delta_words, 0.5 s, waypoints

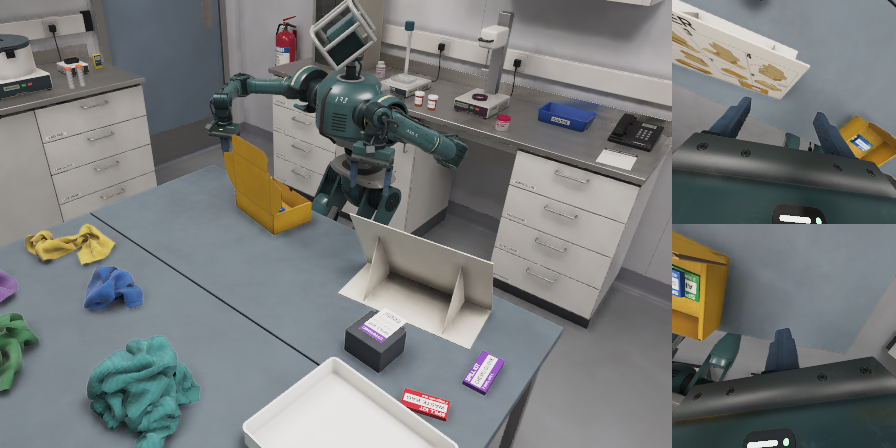R -393 868 1903, 0 100 1, -97 0 24, 0. L 126 698 1341, -4 100 -8, -91 0 42, 88. Base. Camera 1028, 2 53 85, 100 -4 0

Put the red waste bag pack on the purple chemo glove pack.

R right 0 open 1 L right 17 up 2 near 19 ccw 5 B500500500
